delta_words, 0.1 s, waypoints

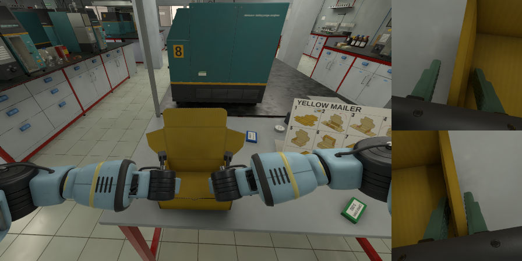R 120 506 340, 21 80 56, 97 -23 -3, 22. L -127 507 344, -20 80 57, 97 26 -2, 45. Base. Camera 1392, 0 60 80, 100 0 0

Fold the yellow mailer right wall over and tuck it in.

R left 13 up 43 near 30 cw 1 tipright 1 open 23 L right 12 up 43 near 31 tipaway 0 B500500500
